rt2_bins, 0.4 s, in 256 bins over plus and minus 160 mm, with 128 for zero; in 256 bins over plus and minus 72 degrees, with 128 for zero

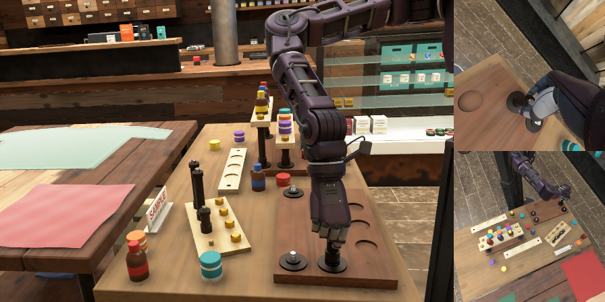R 454 -57 85, -18 -26 -95, 53 78 -32, 11, tips 13 22 104, 12 55 105, 6 37 54, -8 35 49, -18 34 44. Base. Camera 916 335 477, -50 -80 -34, -83 55 -7

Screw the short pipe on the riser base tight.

0 129 128 128 128 127 44 255 128 128 128 128 128 128 128 129 127 128 129 127 128 129 127 128 128 128
